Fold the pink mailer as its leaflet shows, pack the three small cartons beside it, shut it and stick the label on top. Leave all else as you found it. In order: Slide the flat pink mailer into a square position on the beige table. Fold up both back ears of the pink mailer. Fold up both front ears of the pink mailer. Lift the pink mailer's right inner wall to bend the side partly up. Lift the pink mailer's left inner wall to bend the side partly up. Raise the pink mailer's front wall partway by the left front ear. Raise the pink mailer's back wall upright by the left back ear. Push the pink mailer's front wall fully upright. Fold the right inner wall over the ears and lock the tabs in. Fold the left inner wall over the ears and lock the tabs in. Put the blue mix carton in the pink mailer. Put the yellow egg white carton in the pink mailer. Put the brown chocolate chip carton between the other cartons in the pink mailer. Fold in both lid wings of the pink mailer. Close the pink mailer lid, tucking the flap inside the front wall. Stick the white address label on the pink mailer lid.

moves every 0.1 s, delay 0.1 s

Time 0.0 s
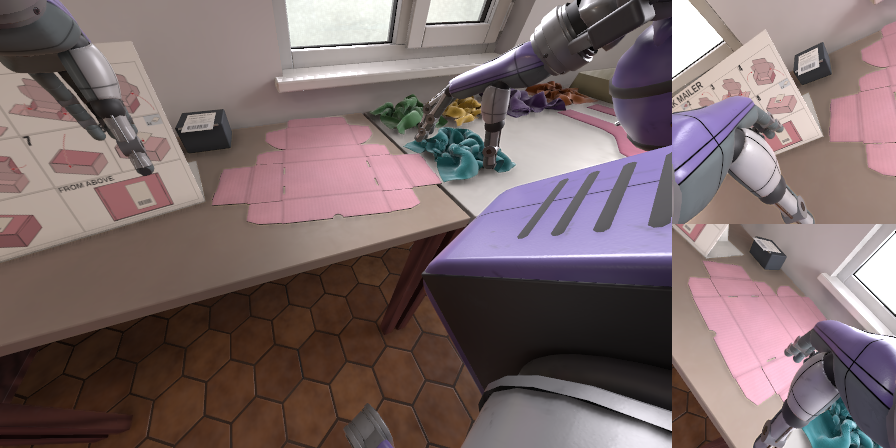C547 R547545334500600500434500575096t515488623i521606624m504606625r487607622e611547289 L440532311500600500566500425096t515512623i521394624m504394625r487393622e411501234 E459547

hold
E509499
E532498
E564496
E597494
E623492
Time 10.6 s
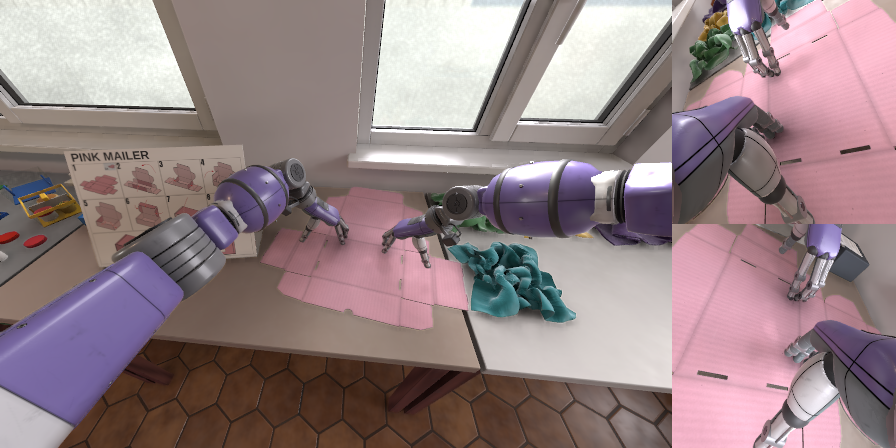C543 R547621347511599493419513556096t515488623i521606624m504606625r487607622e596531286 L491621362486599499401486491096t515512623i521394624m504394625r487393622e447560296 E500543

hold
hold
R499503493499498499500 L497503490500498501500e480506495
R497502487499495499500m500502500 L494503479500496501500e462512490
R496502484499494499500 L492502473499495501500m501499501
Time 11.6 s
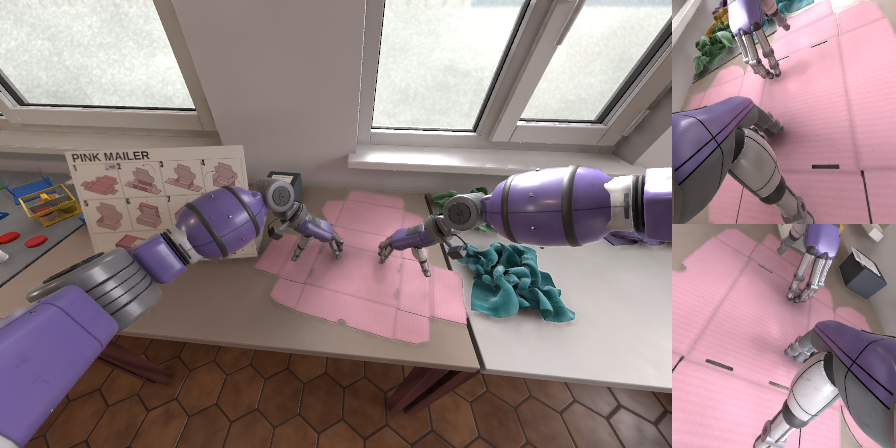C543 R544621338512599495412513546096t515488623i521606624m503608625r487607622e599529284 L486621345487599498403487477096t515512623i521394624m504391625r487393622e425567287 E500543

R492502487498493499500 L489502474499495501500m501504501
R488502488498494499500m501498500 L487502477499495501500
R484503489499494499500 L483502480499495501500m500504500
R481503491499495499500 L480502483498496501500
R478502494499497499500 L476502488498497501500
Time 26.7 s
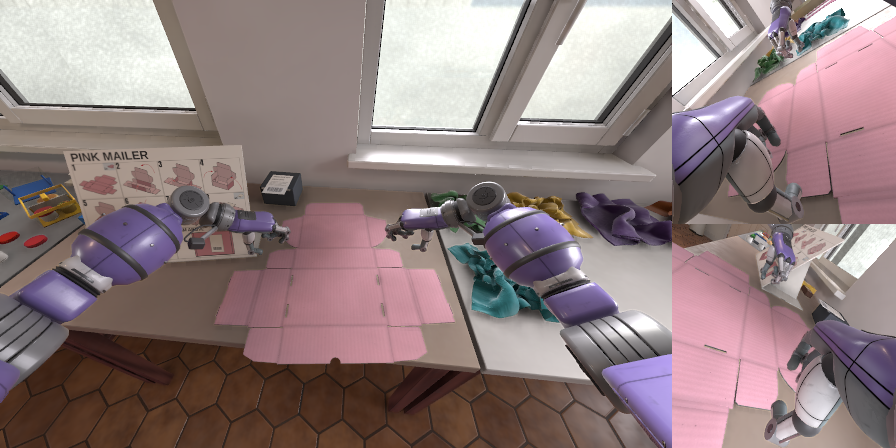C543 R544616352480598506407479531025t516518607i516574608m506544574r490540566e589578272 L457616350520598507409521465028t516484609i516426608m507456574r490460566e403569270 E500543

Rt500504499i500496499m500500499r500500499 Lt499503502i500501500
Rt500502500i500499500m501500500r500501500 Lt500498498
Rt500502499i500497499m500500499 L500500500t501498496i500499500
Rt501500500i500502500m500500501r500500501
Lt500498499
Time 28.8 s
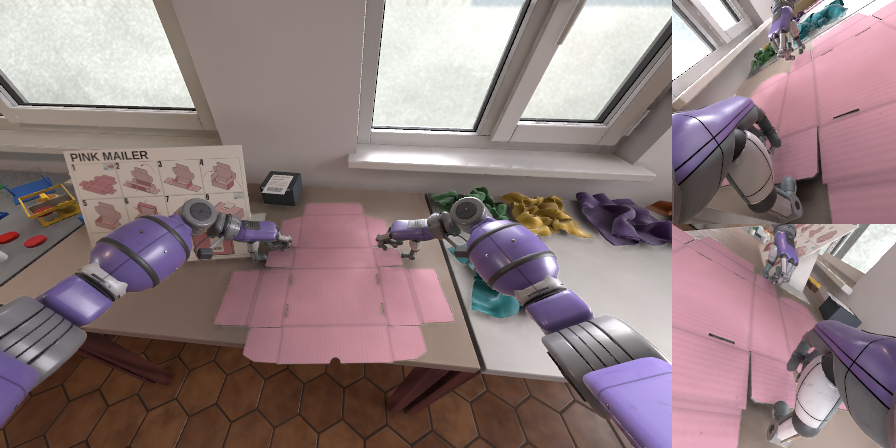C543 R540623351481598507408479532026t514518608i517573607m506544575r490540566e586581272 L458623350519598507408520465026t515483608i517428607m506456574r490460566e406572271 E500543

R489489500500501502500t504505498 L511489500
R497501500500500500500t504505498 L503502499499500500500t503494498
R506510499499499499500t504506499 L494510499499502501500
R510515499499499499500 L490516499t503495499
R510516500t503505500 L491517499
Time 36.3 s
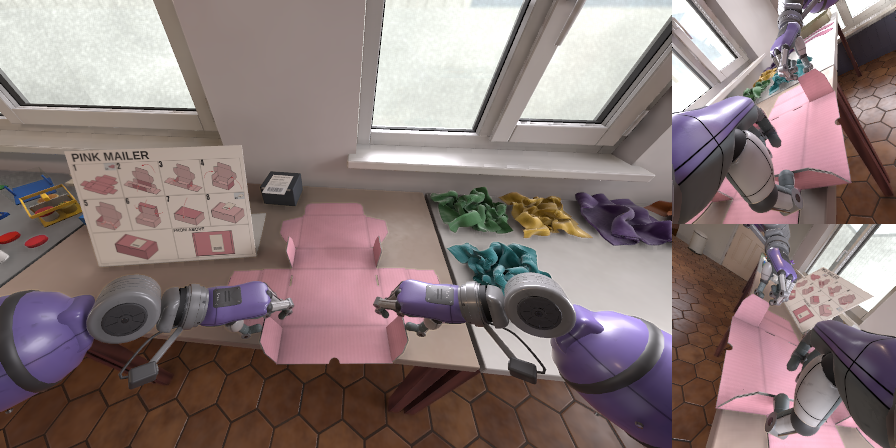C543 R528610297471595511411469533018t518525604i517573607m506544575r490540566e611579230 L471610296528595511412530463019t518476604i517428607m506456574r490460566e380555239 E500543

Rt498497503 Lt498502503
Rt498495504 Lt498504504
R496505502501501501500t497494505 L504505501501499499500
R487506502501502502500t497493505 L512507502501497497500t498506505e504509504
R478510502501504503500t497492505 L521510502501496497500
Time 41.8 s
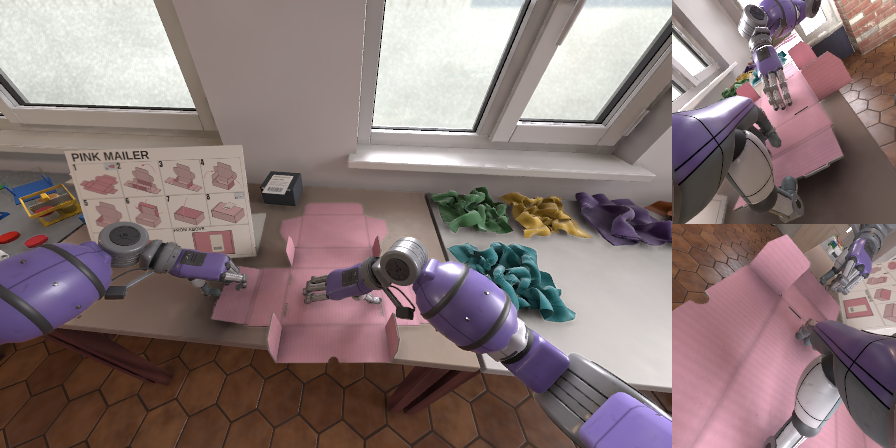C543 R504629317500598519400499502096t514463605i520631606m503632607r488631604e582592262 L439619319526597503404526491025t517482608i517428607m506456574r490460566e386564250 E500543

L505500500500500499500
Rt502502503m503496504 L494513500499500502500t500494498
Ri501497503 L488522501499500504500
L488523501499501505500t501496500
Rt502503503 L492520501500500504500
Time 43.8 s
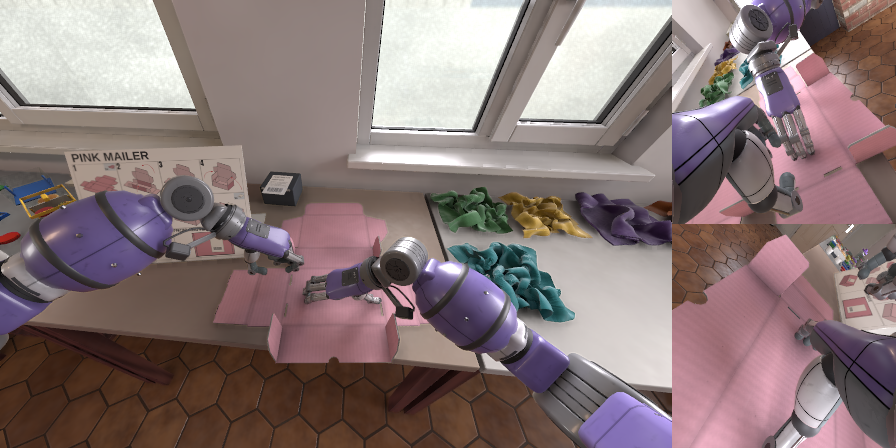C543 R504629317499598518400499502096t515463605i521630606m504631607r488631604e582592262 L473601319500600500400500492022t517479606i517428607m506456574r490460566e398562271 E500543

Rm503493505 L496487501
L465476501
Ri500495504 L453471500
R501508498m502492505 L459475500
R500496498 L477486501
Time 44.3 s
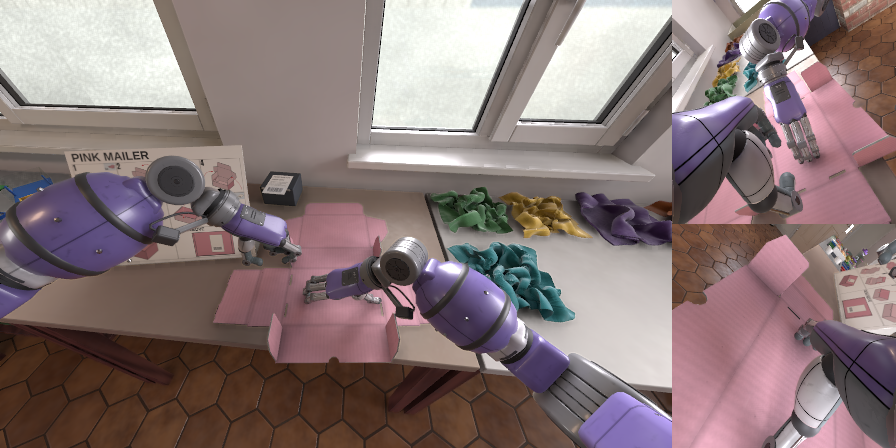C543 R504629317499598519400499502096t515463605i521629607m504631608r488631604e582592262 L466592319500600500400500491022t517479606i517428607m506456574r490460566e393557267 E500543

R505482499m503492504 L493497502
R520470500t500501501i501498502
R529468500t499498498i500503498m499504497
R519482500i500504497m498506496
Rt499498498m498506497
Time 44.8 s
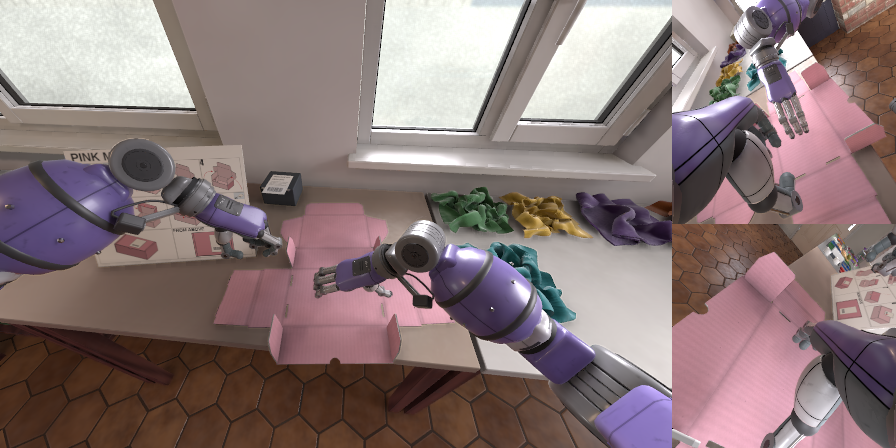C543 R511618316502598518400501502096t516466608i522626610m506624612r488631604e588587263 L460588319500600500400500492022t517479606i517428607m506456574r490460566e390555264 E500543

hold
hold
Li500499500
Lt500506507i499490505m499498507r500500502
Lt501522514i500470507m498485526r499496520
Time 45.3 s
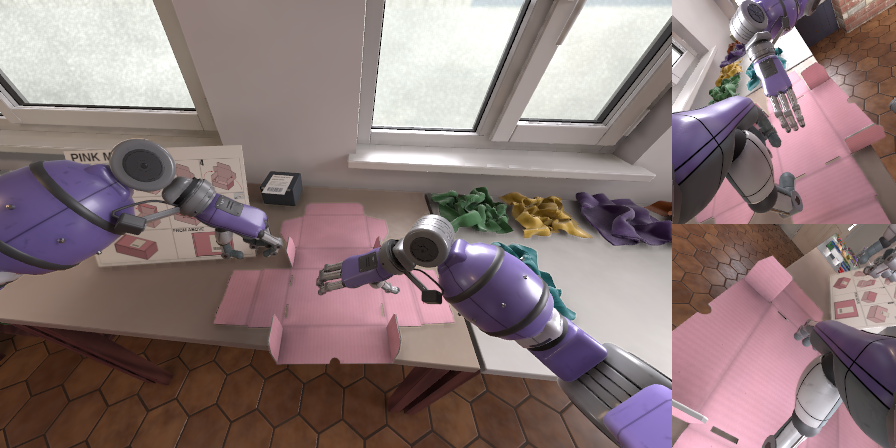C543 R513617317502598517400502502096t515464607i522629607m504630609r488631604e589586264 L460588319500600500400500492022t517479606i516427608m506456574r490460566e390555264 E500543

Lt500539511i502457504m497447540r497467545
Lt498546496i505460496m498425527r496430542
Lt497535488i505475493m500430505r498416515
Lt498519487i503486494m501461492r501441493
hold
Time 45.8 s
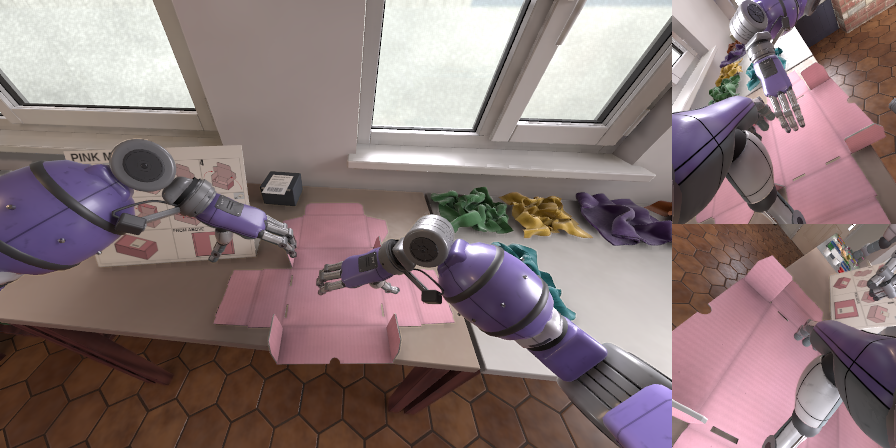C543 R513617317502599517400502502096t515464607i522629607m504630609r488631604e589586264 L460589319500600500400500492096t515534609i521373609m504373610r487377609e390555264 E500543

Li500497498r501493495
Ri499500500
Rt500503503i498496504m499489504r500497503 Lt500501499
Rt500509509i496489511m499453505r499473510 Lr500499500
Rt500517513i495481514m501425485r500428499
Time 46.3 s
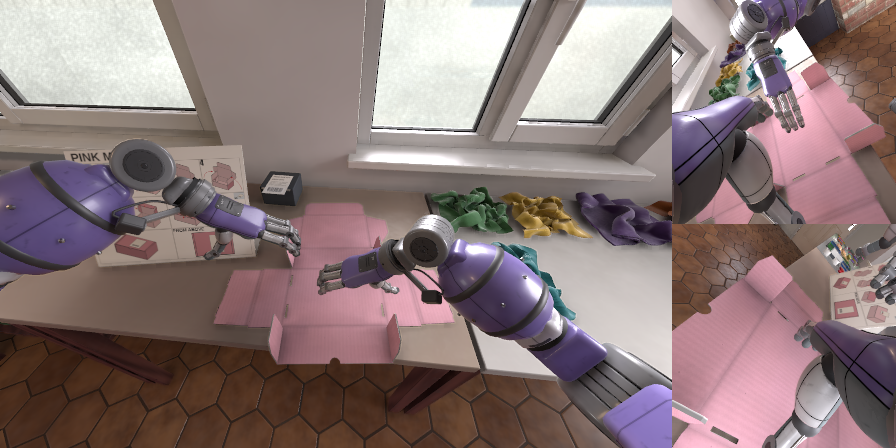C543 R513617317502599517400502502096t515467610i519626612m503613614r488623609e589586264 L460589319500600500400500492096t515536606i521370607m504370608r488369604e390555264 E500543

Rt500519512i496480511m502432466r502419470
Rt503515508i498486507m500462463r503444452
Rm500488481
Rt499503501m501497492
Rm501499496
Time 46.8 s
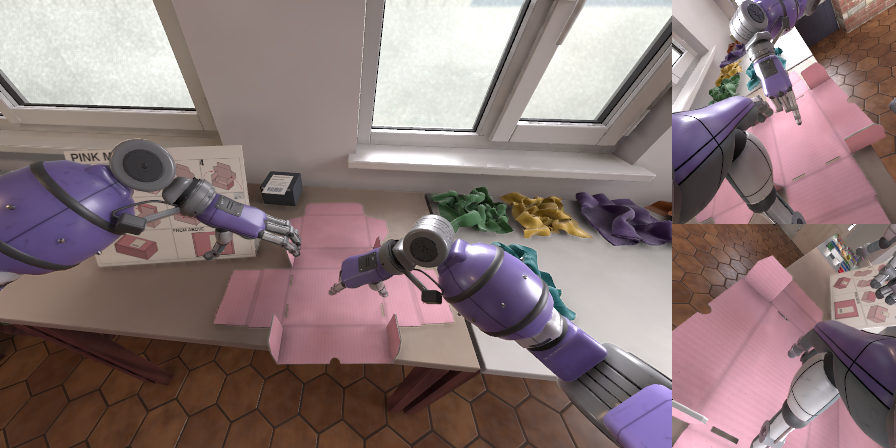C543 R513617317502599517400502502073t517487623i516606624m505544577r490540567e589586264 L460589319500600500400500492096t515536606i521370607m504370608r488369604e390555264 E500543

Rm501499497
R503500500t499503501i499491502 L501500499501500501500
R515499501498500502500t500509502i499485502 L503501498504500501500
R527498503496501504500t500514501i499484497 L506502497506501501500
R532497504495501505500t500513500i500489493 L507503496507502501500
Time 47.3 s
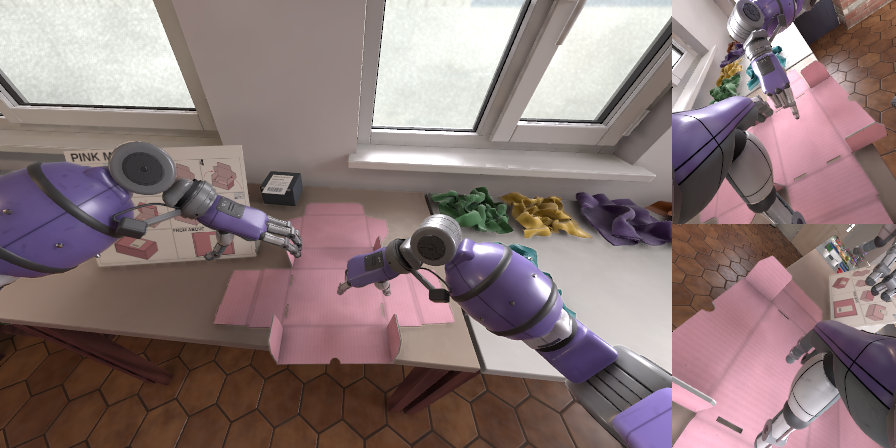C543 R517616317500599515400500502060t515493624i515594626m506543574r490540567e591585263 L461589318499600504400499492096t515536606i521370607m504370608r488369604e390555264 E500543

R532497504495501505500t500510495i500490485 L508503496508502501500
R532498504496500505500t500510490i501489486 L507504496508501501500
R532498504496500505500t501511483i502490490 L510505496507501501500
R533498503495501505500t501510486i501497496 L520509497504501501500
R532498503495501505500t501509492i500497499 L530512498
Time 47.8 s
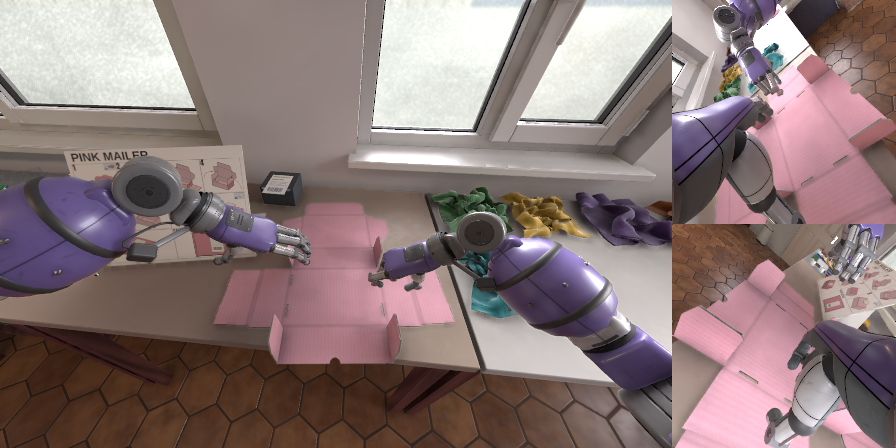C543 R536615319490599506401489504029t516515609i516575608m506543574r490540567e602580256 L468592317497598517400498494096t515536606i521370607m504370608r488369604e390557263 E500543

R532498504496500505500t500503498i500498500 L534514499
R530498504496500504500t500502500i500499500 L535515499e519512518
R524501502497500503500t500504499i500497499m500500499r500500499 L535516499
R518503501t500502500i500499500m499500500 L532516499
R515504500500500501500t500502499i500497499m500500499 L521519499
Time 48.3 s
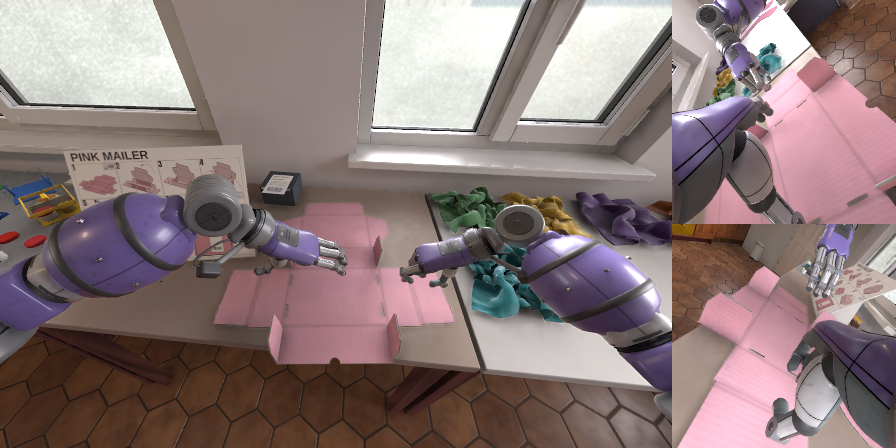C543 R549614320483599500402483505022t516521606i517572607m506543574r490540566e605577254 L484599316497598517400498495096t515536606i521370607m504370608r488369604e399562271 E500543

R514504500t501505499i501494499m500500497r500500497 L511523499
R514505500500500501500t501500500i500499500m500500501r500500501 L506524499
R514505500500500501500i499503501r500500501 L506524500
R515505500500500501500t500497501m500500502 L506524500
R515504500500500501500 L507524500
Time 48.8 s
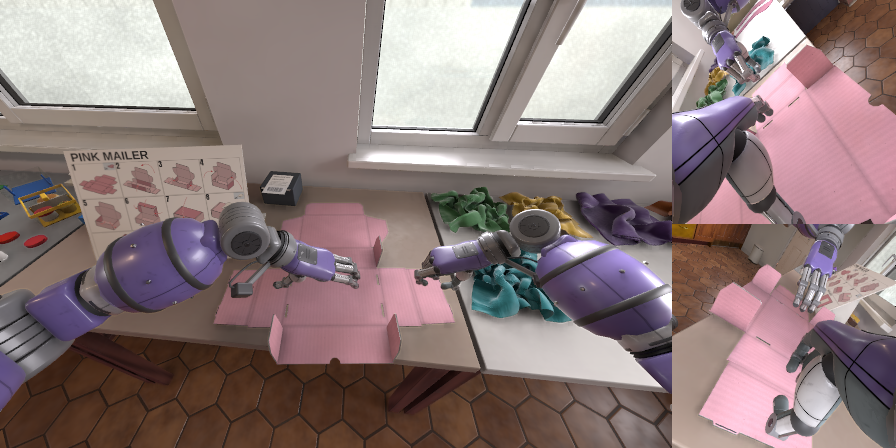C543 R556616320481598501402481505020t517522606i517571607m506543574r490540566e607577252 L490611316497599517400498495096t515536606i521370607m504370608r488369604e404569272 E500543

R515504500500500501500i500501500 L506524500
R513504500500500501500 L506521500
R508503500 L504513500
L501504500
hold
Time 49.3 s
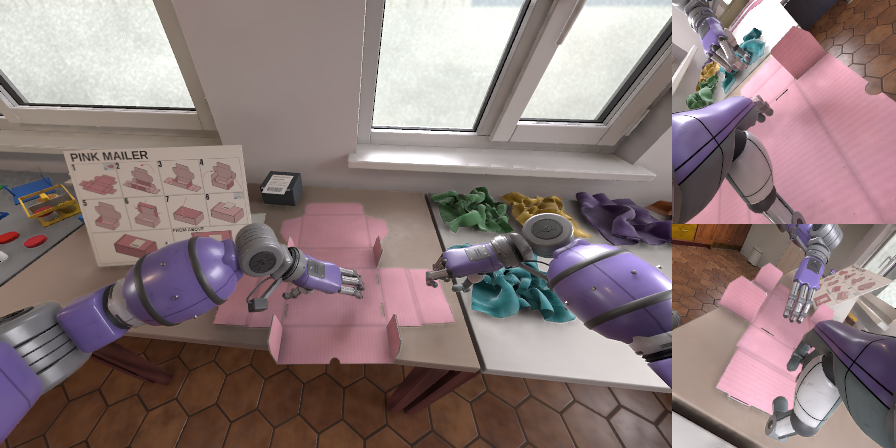C543 R563618320479598501402479505022t517521607i517573608m506543574r490540566e608576251 L493621316497598517400498495096t515536606i521370607m504370608r488369604e407574271 E500543

hold
R501513500 L501511501
R502525500 L502521501
R501525500 L502524500
R500517500 L501520500
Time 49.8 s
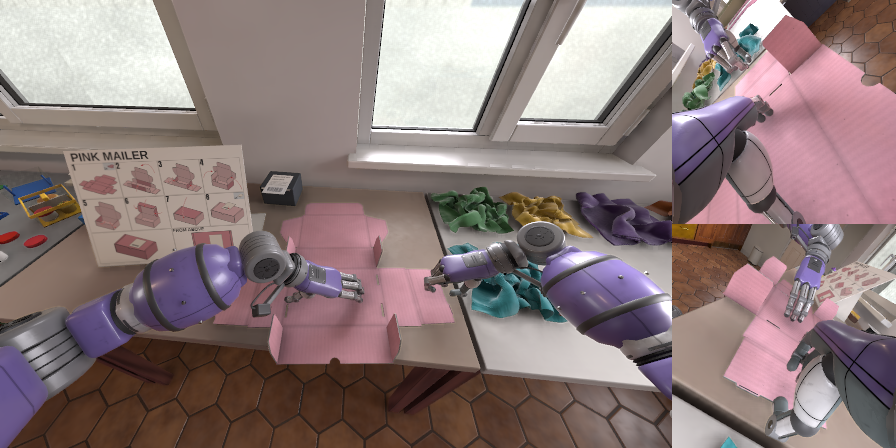C543 R563625320479598500402479505022t517521607i517573608m506543574r490540566e606578251 L494627316497598517400498495096t515536606i521370607m504370608r488369604e408576270 E500543

R496509500 L499514499
R492504501 Li501502502
R489504501500500501500
R488504501 Lt502499501i502503503m502503503
R489505500
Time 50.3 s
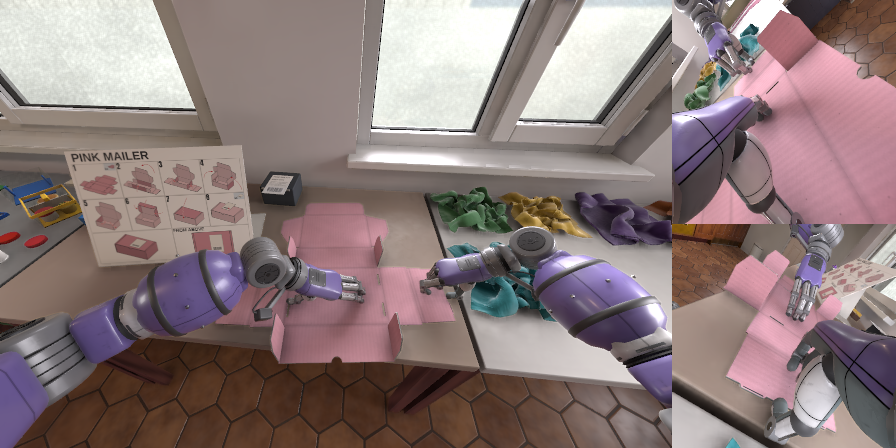C543 R561627321480598502402480505024t517519607i517573608m506543574r490540566e605580251 L494629317500598518400501494096t514537605i520369606m503368606r488369604e408578269 E500543

Rt499503500 Lm502503504
Lt503499502i503504503m502504504
hold
R493504500t500505500 Lt503498503m502504504
R493500500 Lm502504504
R493495500499500504500t500506499 Li502504503m502505504
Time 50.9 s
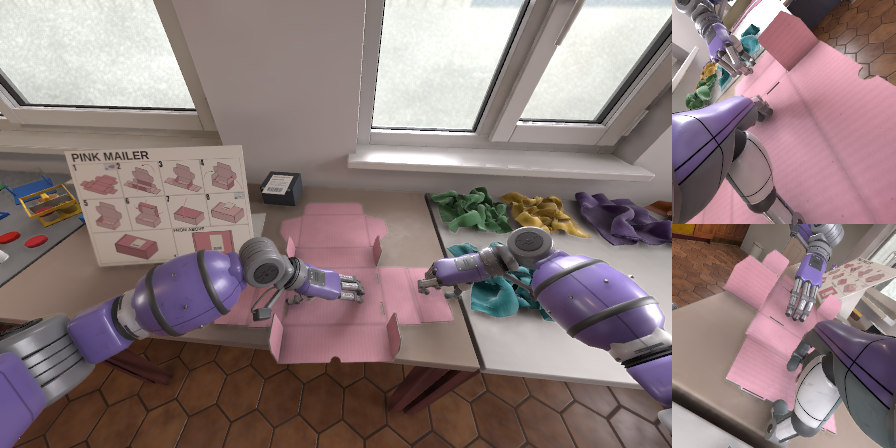C543 R560627321480598502402480505025t516518607i517573608m506543574r490540566e605580251 L494629317500598519400501494096t515537605i521369606m503368607r488369604e408578269 E500543

R493490500t501508498 Li502504503m502505504
R493486500500500504500t501509497 Li502504503m502505504
R491483500500499505500t501510497 Lt502497503
R489483500500499505500t501511496 Li502504503m502505504
R490490501 Lm502505504
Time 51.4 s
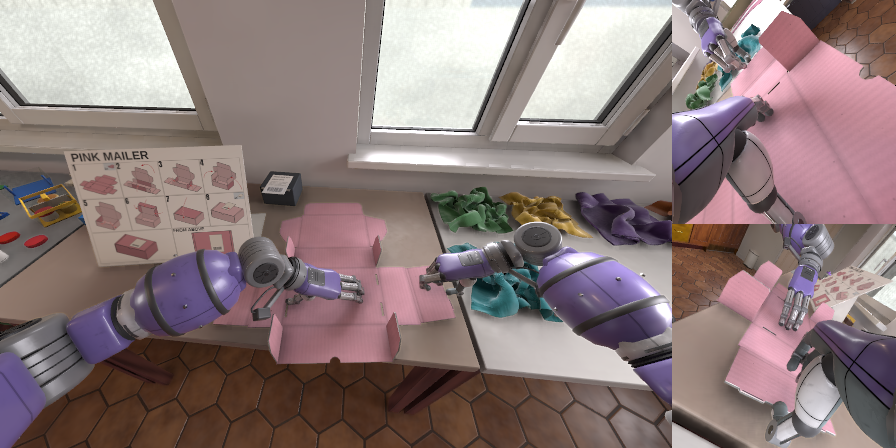C543 R559620321475597501403475505026t516517607i517573608m506543574r490540566e606579251 L494628317500598519400501494096t516537605i521370607m504369608r488369604e408578269 E500543

Rt502511497
R493501500
Lt501496504
Rt502508499
hold
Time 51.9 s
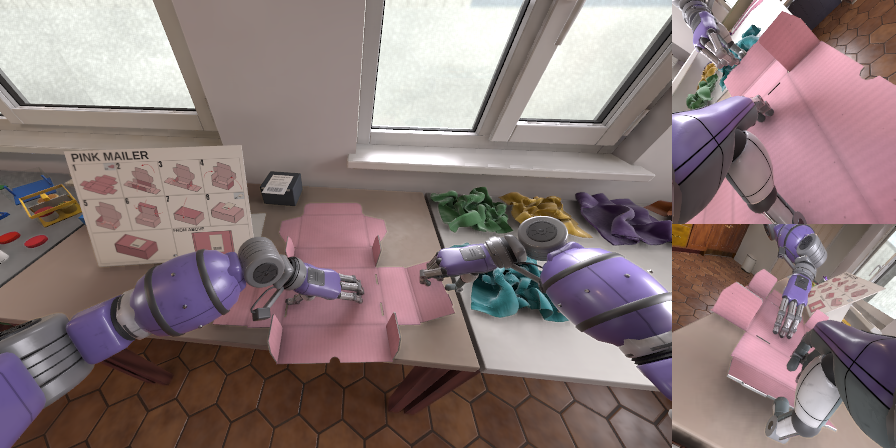C543 R558618321474596502404474506022t516521605i517573608m506543574r490540566e606578251 L494628317500598519400502494096t516537605i521370607m504369608r488369604e408578269 E500543

R492502500500499502500 Lt501496504
R487496500500499504500t502508500
R482491500499500505500
R478490500499500505500 Lt501496504i501503503
R481494500
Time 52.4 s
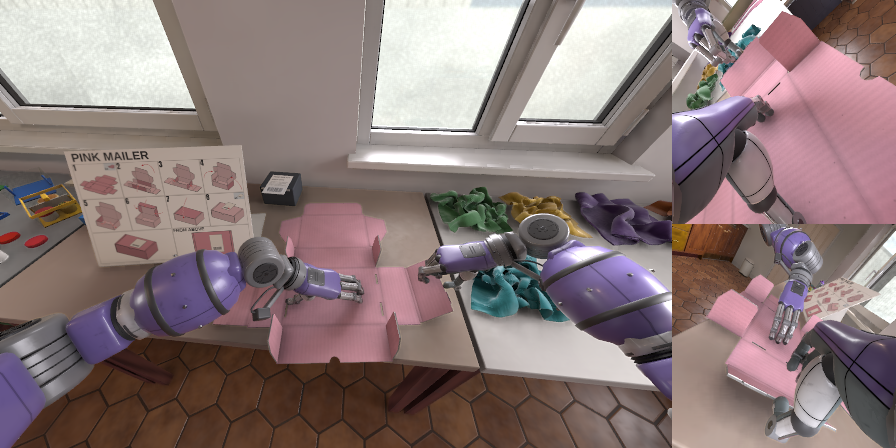C543 R555613321470595502405470506022t517522605i517573608m506543574r490540566e606579251 L494628317500598519400501494096t515537606i521370607m504369608r488369604e408578269 E500543

R495504500t501506501
R510512500499499499500t501501503
R516518500499499497500t501498503 L500512499i501504502m501506504
R515522501499500496500t501496504
R514525500499500495500t501496504
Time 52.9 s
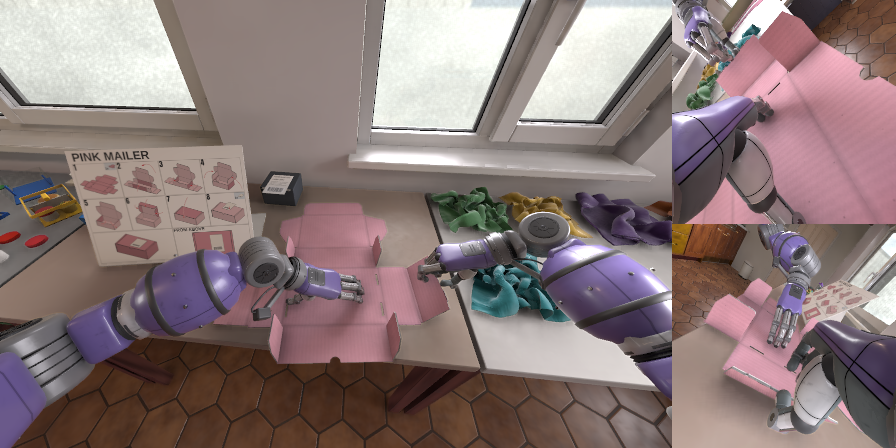C543 R557615321471596502405471505016t517527604i517573608m506543574r490540566e606578251 L494628317500598519400501494096t515537606i521370607m504369608r488369604e408578269 E500543

R511526500500500494500
R507522501500500495500t501498502 Lt501495503
R504516501t500499500
R502508501500500499500t499499498 Li501503502
Lt500495504
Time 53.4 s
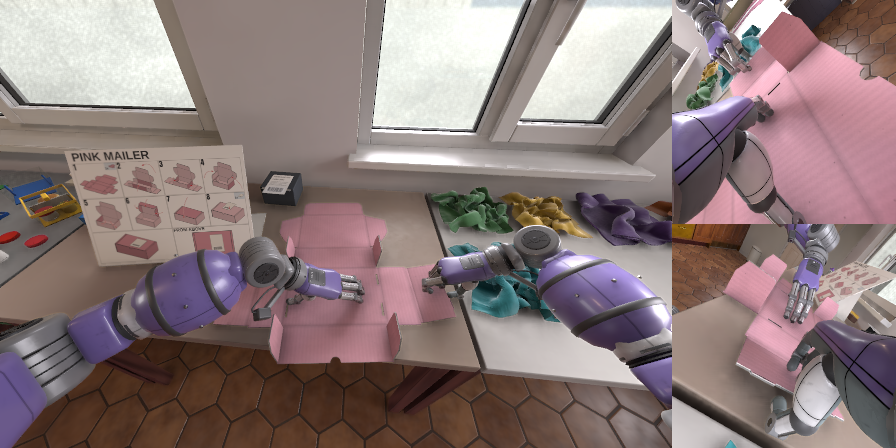C543 R562626321478598501403478505022t518522609i517573608m506543574r490540566e605580251 L494628317501598519400502495096t515537605i521371607m504370608r488369604e409578269 E500543

hold
hold
R490501502500499500500
R480499503 Li501502502
R479489503 Lm502506503
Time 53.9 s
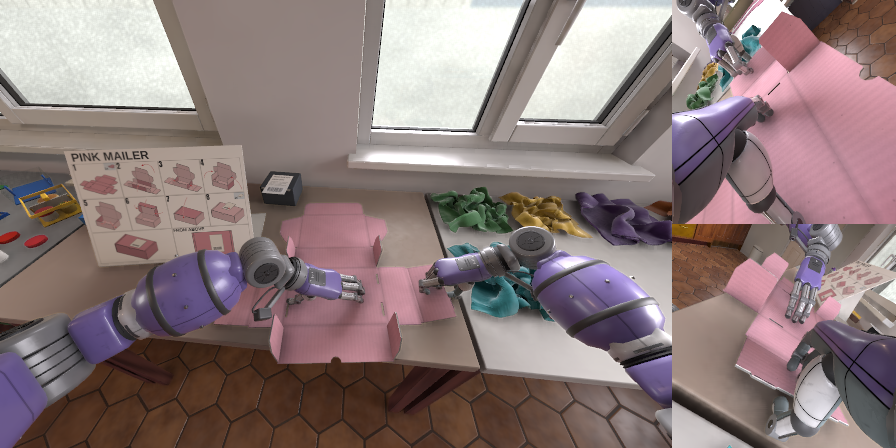C543 R558626321479598501402479504022t517521606i517573607m506543574r490540566e604581252 L494628317501598519400502494096t515537605i521370607m504369608r488369604e409578269 E500543

R481477502
R479469501499500498500 Li502503502
R476466500499500496500 Lm502506504
R473468501500500494500
R470471500499500492500 Lt501496504
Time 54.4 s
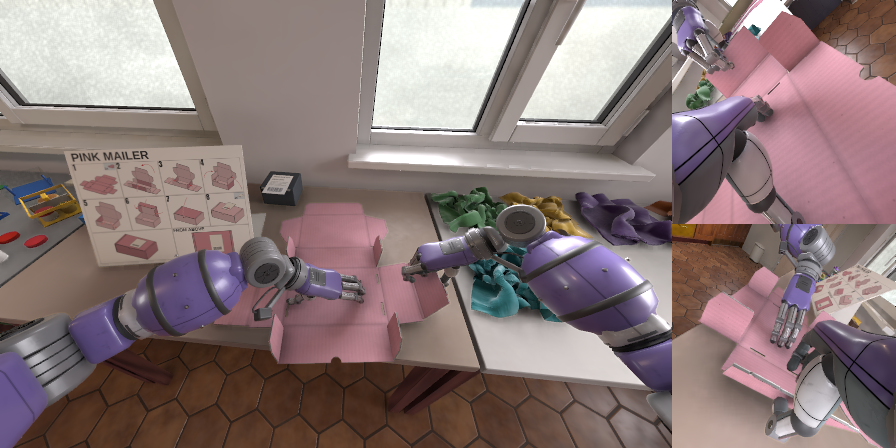C543 R548612321483599501402483505022t517521607i517573607m506543574r490540566e604579254 L494628317500598518400501494096t515537605i521370607m504369608r488369604e409578269 E500543

R467475500499500491500
R466480501499500491500
R464486501499500493500
R461492500500500496500 Lm502507505
R459498500500500498500
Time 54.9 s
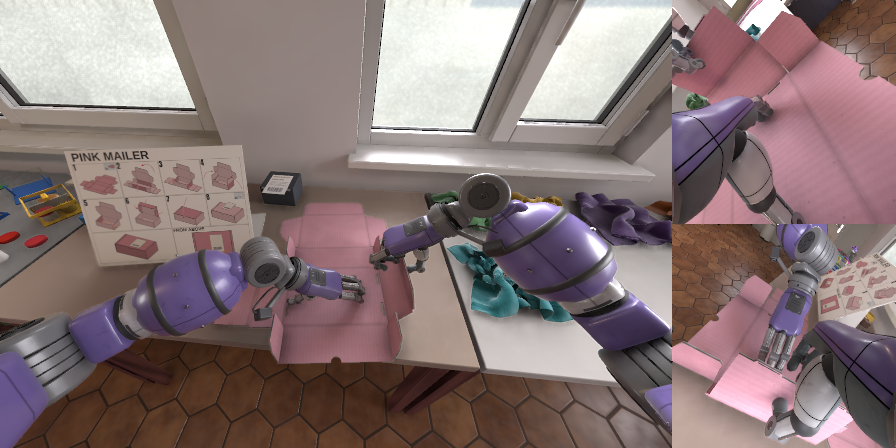C543 R530601321499600500400499505024t517520607i517573607m506543574r490541567e597576266 L494628317500598518400501494096t515537605i521370607m504369608r488369604e409578269 E500543

R467501500
R497494501r500499498
R529483502t500503499r501498498
R545474502 Li501503503
R543474501 L498509498
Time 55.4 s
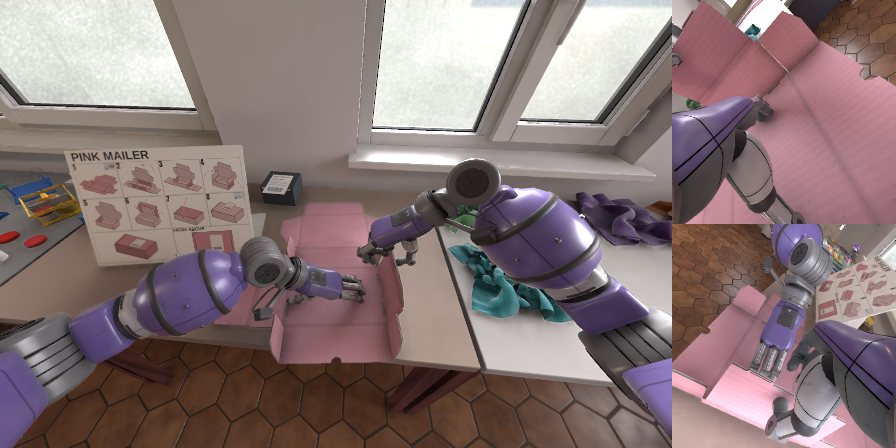C543 R528594320500600500400500505022t517521606i517573607m506543574r490540566e594575271 L494628317500598519400501494096t515537605i521370607m504369608r488369604e409578269 E500543

R527484502 L498498499
R510495501t500499500 L496485499499499504500t502496503
L483472500t501498501m502506503
L472466500t500502498i500499498m499498498
R499501500 L478479499t499503498i499498498m498495497
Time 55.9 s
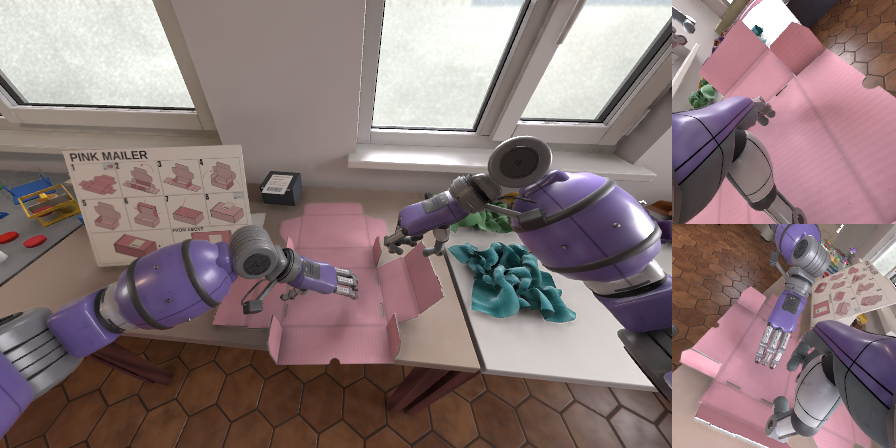C543 R538588320499600500400499505022t517521606i517573607m506543574r491540566e600570268 L489620316497598518400498493096t516533608i522373609m506376612r488369604e406574269 E500543

Lm498494496
L500500500i499498499
Le500496502
hold
hold
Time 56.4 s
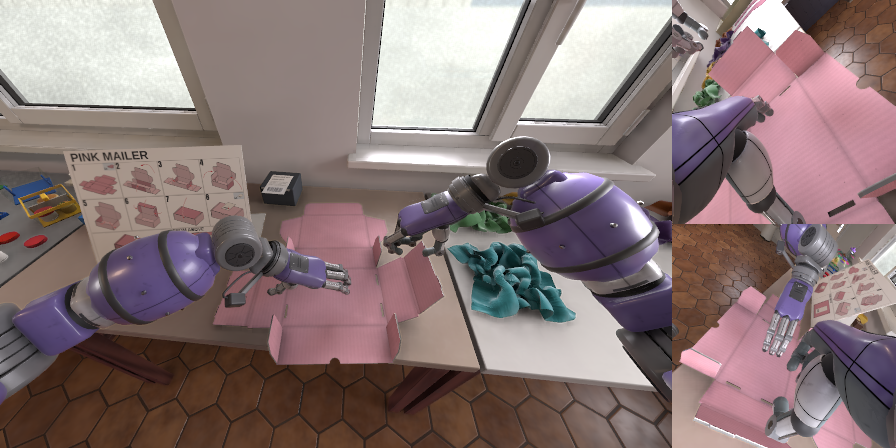C543 R538588321500600500400500505022t517521606i517573607m506543574r491540566e600571269 L485617316497598518400498493096t515536607i521370607m504370608r488369604e401570268 E500543

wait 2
Rt500499502i500502502m500500501
Rt500490510i500512504m499504512r499500506
Rt501473514i501536506m498527534r498509528
Rt500457506i503545501m498565537r496547548
Rt496455491i505541494m499578519r498575536
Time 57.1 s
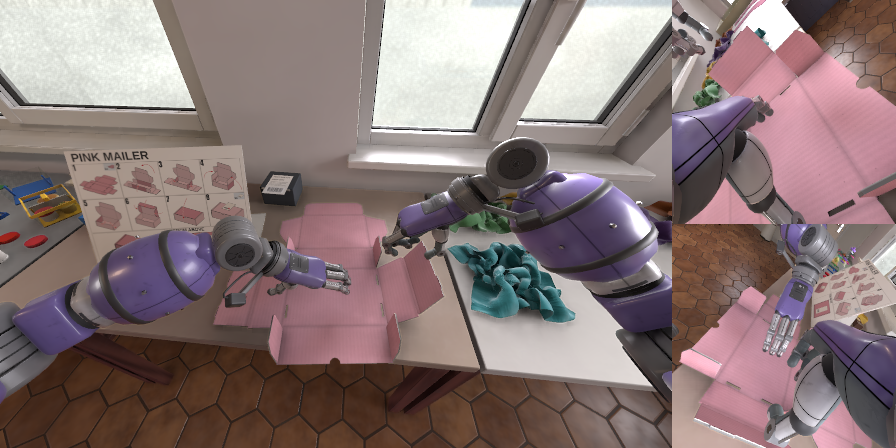C543 R538589321500600500400500505044t517510616i516588613m505549590r489540576e600571268 L485617316497598518400498493096t515536607i521370607m504370608r488369604e401570268 E500543

Rt495469487m500556501r499574510
Rt499485489
Rm500510495
Ri500501499r500510495
Rm500504498 Li500501501m500501501
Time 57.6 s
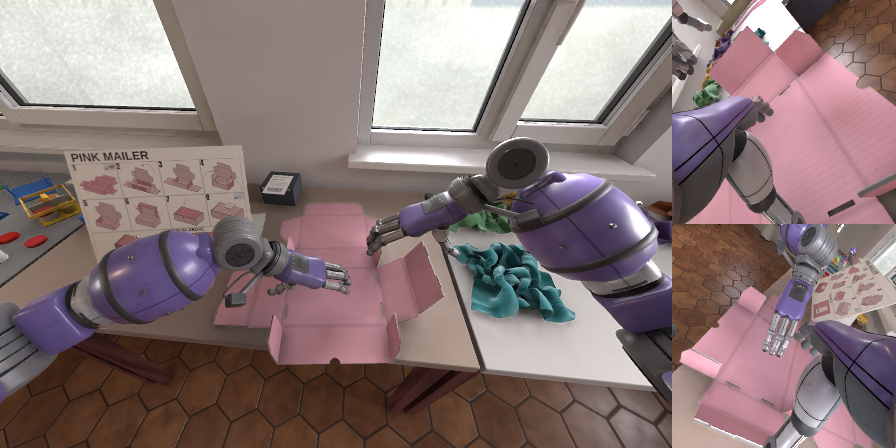C543 R538589321500600500400500505096t515464607i521629608m504627610r487623608e600571268 L485617316497598517400498493096t515536607i521370607m504370608r488369604e401570268 E500543

Lt500496505i498506506m500515506r499509505
Rr500502499 Lt501488511i496514512m500558502r499542511
Lt500481513i495519513m501578478r501580489
Lt500482511i496518510m502563462r502576465
Lt501487507i498512506r502544456
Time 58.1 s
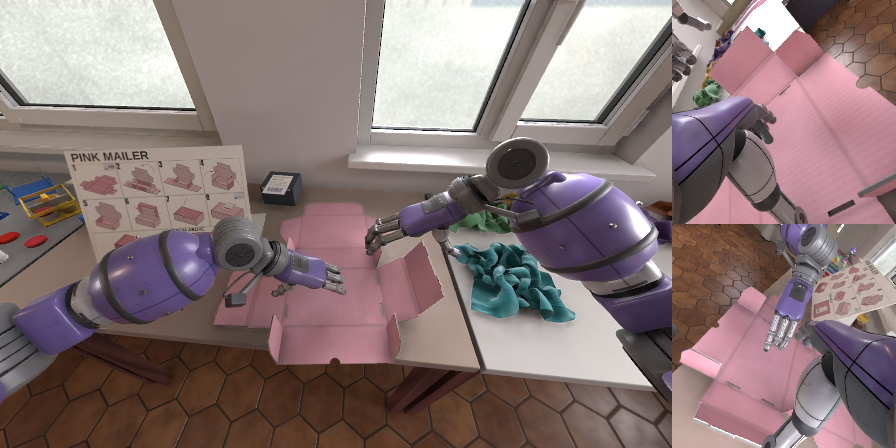C543 R538589321500600500400500505096t515464606i521630607m504631608r487631605e600571268 L485617316497598517400498493096t515525617i517382618m504427609r487416614e401570268 E500543

hold
Lt500497501m501502494r501502490
Lt499499500r501500494
R498501499502499500500 L493499501499500499500t499493501i500504501m500501498
R496502497505499499500 L480498502497500497500t500488501i500509501
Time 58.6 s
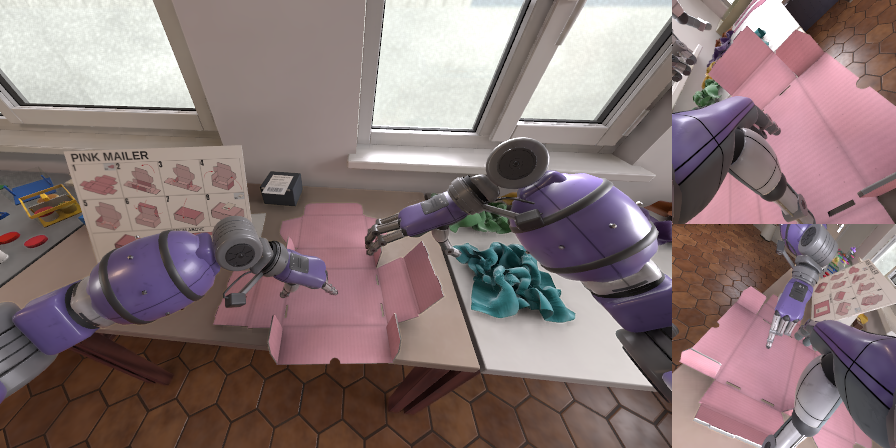C543 R537589321500600500400500505096t515464606i521630607m504631608r487631605e600571268 L485617316497598517400498493071t515512623i515396624m506456575r490459568e401570268 E500543

R494502496507499499500 L470498502496500495500t500486501i500512500
R492502496507498499500 L467498503496500495500i500507499
R492503496508498499500 L467497503495499495500
R493504496508499499500 L468498503495499495500t500499497i500506490
R487506496506499499500 L469498503496500495500t500495493i500511482
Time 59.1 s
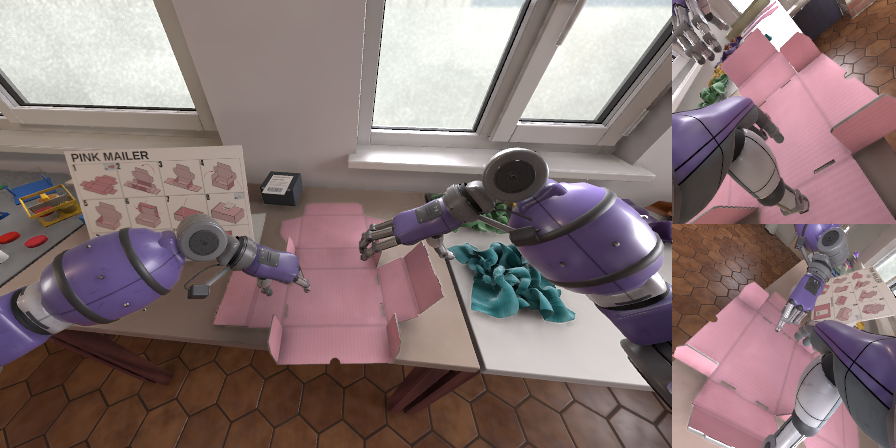C543 R534590319501599512400501502096t515464606i521630607m504631608r487631605e601572266 L471615317504599511400505493048t515496625i515410625m506456575r490459566e393566261 E500543

R476511497 L468497503496500495500t501489485i501510484
R468514498 L468498503495499495500t500489484i501509491
R466515498 L468498503495499495500t501490489i501503498
R465515497 L471499502497500496500t500496495i501504499
R465515498 L478502501499500498500t500497499i500502500
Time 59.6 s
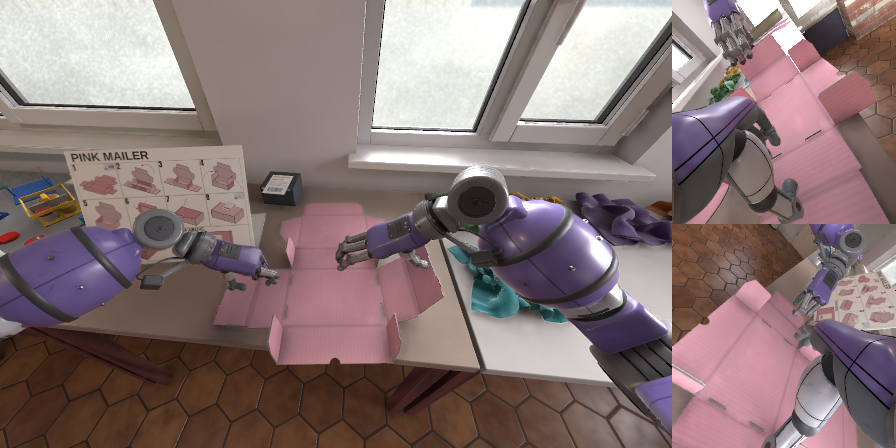C543 R522596318502599517400502501096t515464606i521630607m504631608r487631605e595577268 L454614318514599503401514491027t516483608i516426608m506456575r490459566e388562254 E500543

R471517498 L484505500499500499500
R483521499 L486505500499500499500t500495499i500505499m500500498r500500498
R492524500 L486504500500500499500t500500499i500501500m501500500r500501500
R494524500 L485504499500500499500t500497499i500504499m500500499r500500499
R493525499 L484505499500500499500t500501500i499497500m500500501r500500501
